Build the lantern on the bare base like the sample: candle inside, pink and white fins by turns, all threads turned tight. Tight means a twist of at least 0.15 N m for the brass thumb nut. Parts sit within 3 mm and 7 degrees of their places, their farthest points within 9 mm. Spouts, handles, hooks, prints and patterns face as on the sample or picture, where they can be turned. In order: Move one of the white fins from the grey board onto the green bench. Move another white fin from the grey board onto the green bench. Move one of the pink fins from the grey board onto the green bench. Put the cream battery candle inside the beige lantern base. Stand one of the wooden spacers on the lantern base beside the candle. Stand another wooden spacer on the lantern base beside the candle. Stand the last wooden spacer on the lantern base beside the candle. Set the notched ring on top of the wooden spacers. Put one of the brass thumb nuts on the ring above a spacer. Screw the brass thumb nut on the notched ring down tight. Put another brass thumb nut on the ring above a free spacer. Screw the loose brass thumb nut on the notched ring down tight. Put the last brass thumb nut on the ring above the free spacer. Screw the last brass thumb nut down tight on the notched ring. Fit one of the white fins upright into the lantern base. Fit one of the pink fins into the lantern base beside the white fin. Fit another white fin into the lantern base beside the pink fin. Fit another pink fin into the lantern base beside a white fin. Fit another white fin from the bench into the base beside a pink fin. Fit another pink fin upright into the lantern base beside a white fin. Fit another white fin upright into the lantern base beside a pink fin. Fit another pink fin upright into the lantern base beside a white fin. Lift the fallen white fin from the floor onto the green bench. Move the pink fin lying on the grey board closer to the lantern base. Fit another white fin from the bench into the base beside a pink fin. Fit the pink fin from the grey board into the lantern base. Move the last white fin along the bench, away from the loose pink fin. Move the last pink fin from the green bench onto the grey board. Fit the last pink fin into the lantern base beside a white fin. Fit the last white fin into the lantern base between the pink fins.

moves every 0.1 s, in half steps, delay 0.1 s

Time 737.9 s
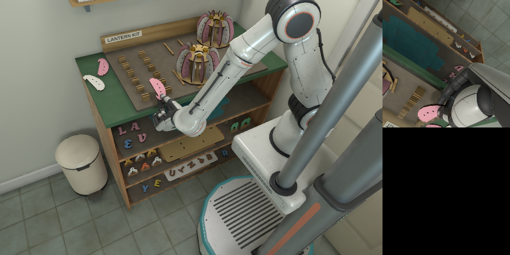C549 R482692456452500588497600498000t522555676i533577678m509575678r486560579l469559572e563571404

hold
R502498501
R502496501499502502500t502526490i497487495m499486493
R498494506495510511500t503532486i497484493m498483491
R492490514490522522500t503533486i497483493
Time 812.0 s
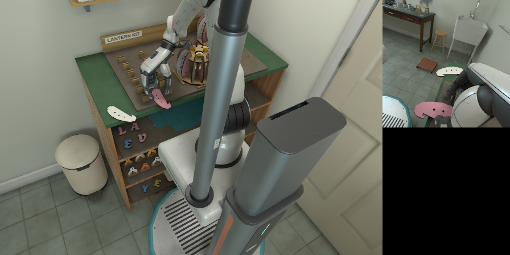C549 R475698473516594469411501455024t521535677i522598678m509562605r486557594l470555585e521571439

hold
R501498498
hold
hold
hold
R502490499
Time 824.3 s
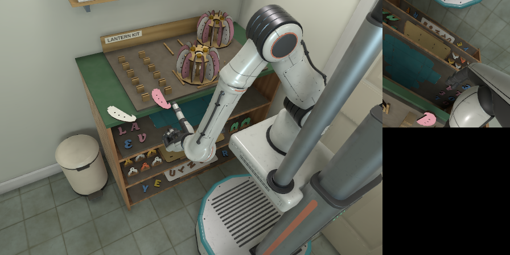C549 R494709443457499590497600499130t521489676i533641679m509640678r486557594l470555585e551578395

R499500504t500513500i500490499m500489500
R498500506t500512500i500489500m500488500
Rt500513500i500487500m500488500
R501498504t500514500i500487500m500488500
R501498504t500512500i500488500m500488500
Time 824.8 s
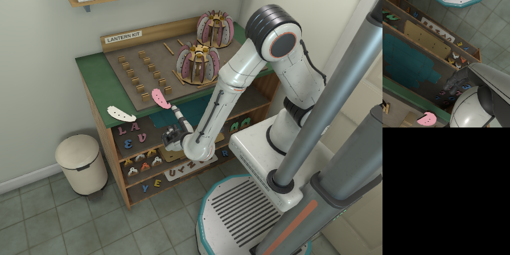C549 R493709444457499590497600499090t521511677i533622678m509622678r486557594l470555585e551579395

R498498506t500511500i500488500m500488500
Rt500510500i500488500m500488500
R501500504t500510500i500488500m500488500
R501500504t500509500i500488500m500488500
R499498504t500509500i500488500m500488500
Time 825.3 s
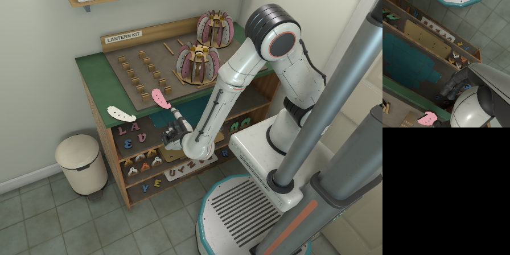C549 R493709445457499590497600499055t521527677i533603678m509603678r486557594l470555585e551579396

R499498504t500509500i500488500m500488500
R499498504t500510500i500488500m500488500
R499500504t500510500i500495500m500495500
R499500504t500510500i500495500m500495500
R500498506t500501500
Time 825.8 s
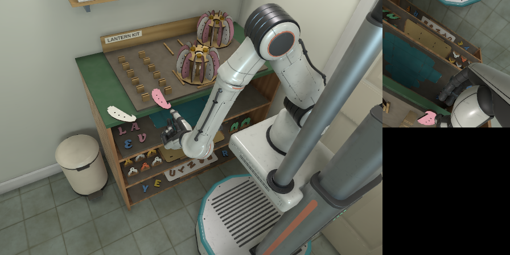C549 R492709446457499590497600499027t521541677i533589678m509589678r486557594l470555585e550579396

Rt501507498i500493499m500493498r500500498l500500498
R501498504t500503500i500498500m500498500r500500501l500500501
R499500504t500506499i500498499m500498499r500500499l500500499
R498500506t501513497i499495498m499495498r500501497l500501497
Rt500501500i500501500m500501500r500500501l501500500
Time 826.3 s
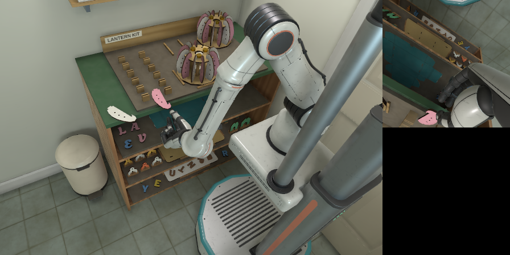C549 R492709447457499590497600499013t522549675i533583677m509584677r486557592l470556583e550579397

R501498504t500504499i500498500m500498500r500500499l501500500
R499498504t499494502i501504501m500504502r500500503l501499503
R499498504r500500501l500500501
R499500504i500503501m500503501
R501500504
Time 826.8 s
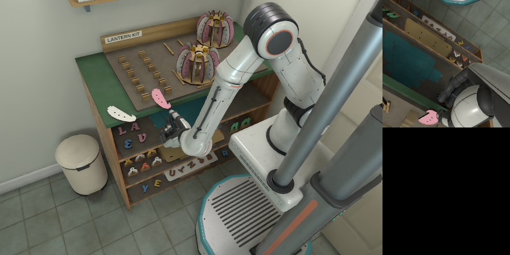C549 R491709448457499590497600499017t521548676i534586678m509586678r486557594l470555585e550579398

R501498504
R499498504
R499498504
hold
R501500502
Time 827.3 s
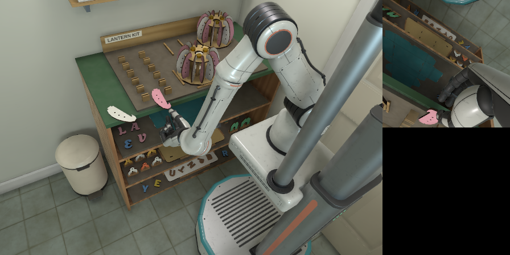C549 R491709449457499590497600499017t521547676i533586678m509586678r486557594l470555585e550579398

hold
hold
hold
R498496508
R493496517499502502500
R490498522
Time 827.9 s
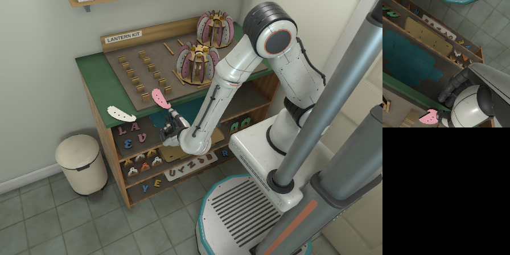C549 R490708451457499590497600499017t521547676i533586678m509586678r486557594l470555585e549579400

R489498524
R491498524
R491498524
R492498523
R495498519
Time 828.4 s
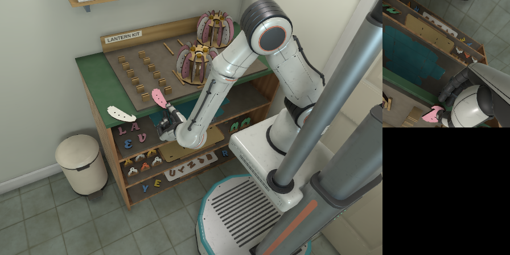C549 R487708457458499591496600499017t521547676i533586678m509586678r486557594l470555585e548579403

R497500510
hold
R502498501
Rt500502500i500497500m500497500
Rt500504500i500495500m500495500
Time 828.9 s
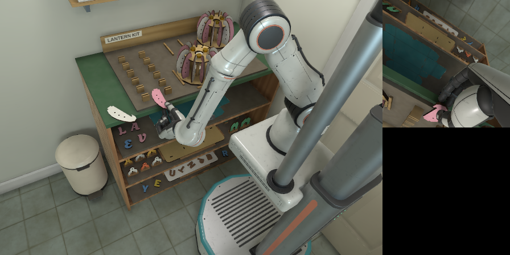C549 R486708458458499591496600499017t521548676i533586678m509586678r486557594l470555585e548579404

Ri500494500m500495500
Rt500504500i500494500m500495500
Ri500494500m500495500
Rt500503501i500494500m500495500
Rt500503501i500495500m500495500
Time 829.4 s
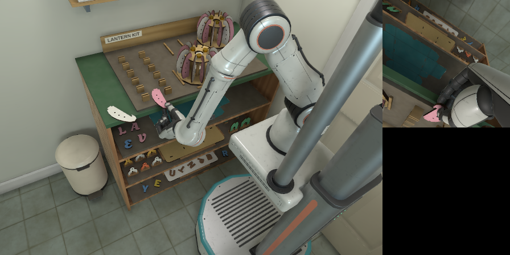C549 R486708458458499591496600499004t522552677i534577679m509578678r486557594l470555585e548579404

Rt500504499i500497499m500498499
Rt501514495i499494497m499495497r500500497l500501497
Rt502523491i497490495m499491494r500500496l501500496
Rt503524490i497489495m499489494r500500496l501501496
Rt503524491i497487495m499487494r500500496l501501496
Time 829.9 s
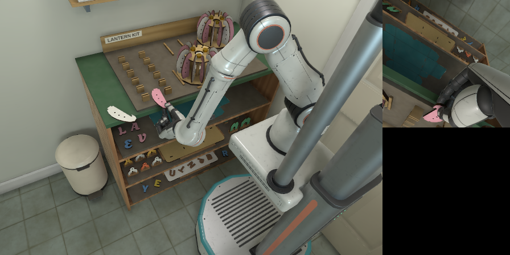C549 R486708458458499591496600499000t521555676i533576678m509577678r486557590l470556581e548579404

Rr500500496
R502496501r500501496l501501497
R502492501m500488494r500501496l500501497
R502486501
R502480501r499501496l500501497
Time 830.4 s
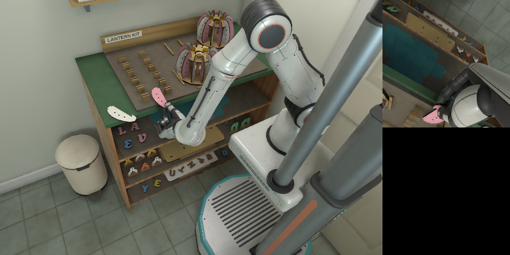C549 R486707458458499591496600499000t522554676i534575678m509576678r486558584l470558576e549578404

R502470501
R502460501500502500500r500501497l500501497
R502452501r500502498
R502450501
R502456501
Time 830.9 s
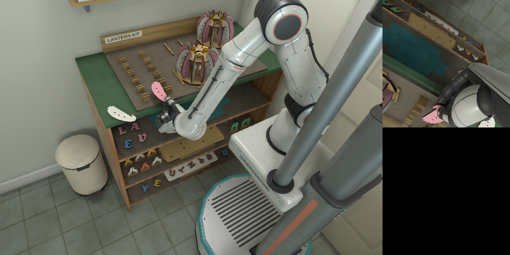C549 R486696458458500591497600498000t522554676i534575678m510576678r486560580l469559573e558572406

R500466500r499502499
R500480500
hold
R501498502
hold
R502498501499502502500
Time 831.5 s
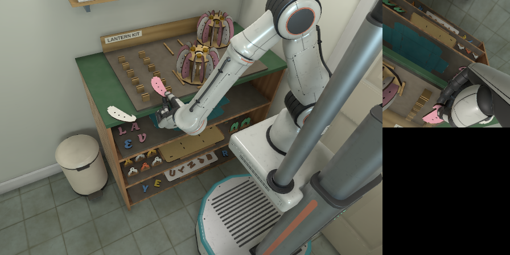C549 R486692458458500591497600499000t522554676i534575678m510576678r485561580l469559572e562570406

R504494501493510509500
R504490501487520515500
R505486504481532524500
R507482504477540529500
R507480506474544532500
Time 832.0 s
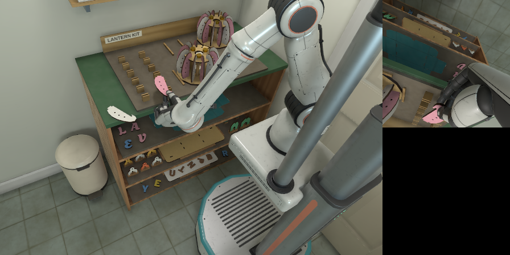C549 R488690459475505597482598490000t522554676i534575678m510576678r485561580l469559572e565568407

R508478508474544532500
R507478510474544532500
R509478511477544531500
R511478513477546529500
R513476514479548529500
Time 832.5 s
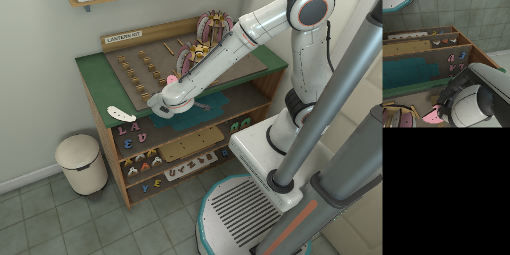C549 R492686461512527596449584483000t522554676i534575678m510576678r485561580l469559572e571565411

R514476516479548529500
R517474519479548529500
R519474522482548528500
R522474525482548526500
R525474530481550524500
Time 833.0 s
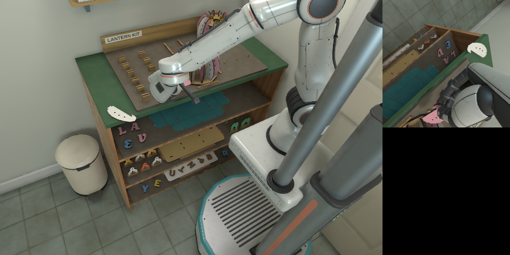C549 R497681465541552575423564498000t522554676i534575678m510576678r485561580l469559572e579563414

R528472535481550524500
R533474538483552524500
R538472544483552522500
R544470552483550522500
R552468560483550522500
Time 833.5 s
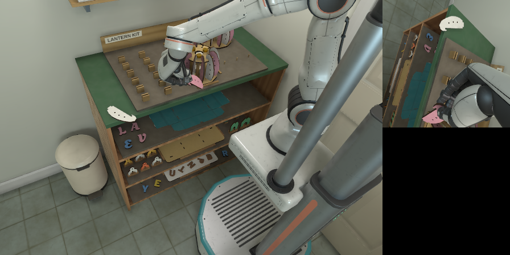C549 R506675474555574539417548527000t522554676i534575678m510576678r485561580l469559572e588561417

R559466564484546520500
R563466570487538517500t504524491m498489495
R563468572492526514500
R563468572495514509500
R559470571500504506500
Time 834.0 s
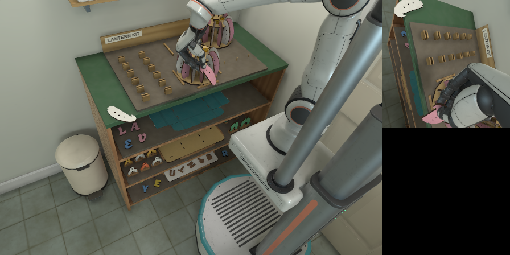C549 R522667490549586510422539549000t522554676i534575678m509576678r485561580l469559572e597560417

R557472572505496504500
R552476573508490502500
R547478576510486501500
R542480580513484499500
R537484583512484501500
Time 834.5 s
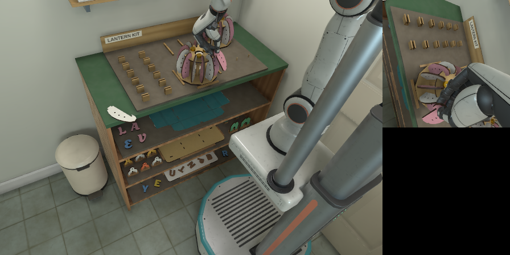C549 R535661511545588516418534546000t522554676i534575678m509576678r485561580l469559572e600559417

R530490585512486508500
R523494588511494513500
R513500585505510526500
R505506578498524537500
R500510565492534542500
